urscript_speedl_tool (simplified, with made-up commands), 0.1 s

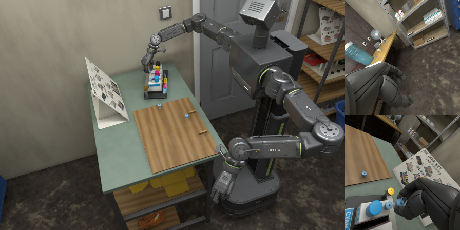R -220 949 1424, 0 100 -1, -69 0 -73, 14, tips 13 24 104, 20 50 105, 4 51 106, -9 36 47, -18 35 43. L 110 896 503, 0 100 0, 61 0 80, 39, tips 13 -13 105, 20 -65 106, 6 -65 105, -9 -34 56, -18 -33 50. Base. Camera 1127, -5 69 72, 100 7 0

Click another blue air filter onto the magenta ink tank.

right: speedl(in_tool([-0.046, -0.047, 0.105, 0.00, 0.00, 0.00]), a=5)
right: rq_move(255)
right: set_thumb([0.000, 0.000, 0.000])
right: set_index([0.000, 0.000, 0.000])
right: set_middle([0.000, 0.000, 0.000])
right: set_ring([0.000, 0.000, 0.000])
right: set_little([0.000, 0.000, 0.000])
left: speedl(in_tool([0.003, 0.002, -0.001, 0.00, 0.00, 0.00]), a=5)
left: rq_move(130)
left: set_thumb([0.000, 0.000, 0.000])
left: set_index([0.000, 0.000, 0.000])
left: set_middle([0.000, 0.000, 0.000])
left: set_ring([0.000, 0.000, 0.000])
left: set_little([0.000, 0.000, 0.000])
set_base([0.000, 0.000, 0.00])
